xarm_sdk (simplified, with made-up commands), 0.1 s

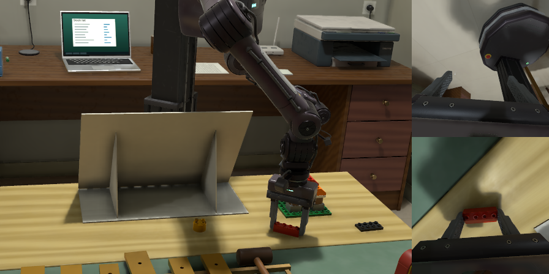R 370 -358 757, 0 0 -100, -100 1 0, 62. L 185 349 643, -46 -19 -87, 21 -97 10, 110. Base. Camera 642 -1711 1472, -33 88 -34, 93 37 6
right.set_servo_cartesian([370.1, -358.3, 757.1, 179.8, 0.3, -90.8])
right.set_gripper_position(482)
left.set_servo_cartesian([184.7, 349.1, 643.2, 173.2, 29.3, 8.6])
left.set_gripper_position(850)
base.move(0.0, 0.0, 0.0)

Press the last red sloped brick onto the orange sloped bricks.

right.set_servo_cartesian([370.3, -357.9, 757.1, 179.7, -0.1, -90.8])
right.set_gripper_position(408)
left.set_servo_cartesian([184.6, 348.9, 643.3, 173.1, 29.3, 8.5])
base.move(0.0, 0.1, 0.0)
